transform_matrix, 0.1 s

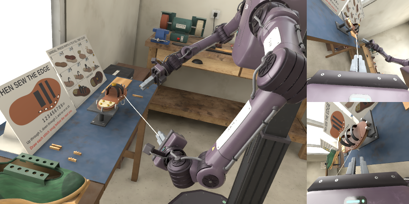R 494 -78 147, 56 65 -52, -4 -60 -80, 12. L 333 332 163, 43 -89 -14, -37 -32 87, 1. Base. Camera 269 1064 646, 13 -89 -44, -97 -21 14
right matrix: 0.831 -0.040 0.556 0.494 -0.465 -0.600 0.652 -0.078 0.307 -0.799 -0.516 0.147; gripper: 0.012
left matrix: 0.823 -0.371 0.429 0.333 0.322 -0.318 -0.892 0.332 0.468 0.872 -0.142 0.163; gripper: 0.001
base: 0.000 0.000 0.000

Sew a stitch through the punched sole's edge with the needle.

right matrix: 0.782 0.031 0.622 0.494 -0.435 -0.688 0.581 -0.082 0.446 -0.725 -0.525 0.139
left matrix: 0.835 -0.328 0.441 0.309 0.325 -0.352 -0.878 0.369 0.443 0.876 -0.188 0.159; gripper: 0.000
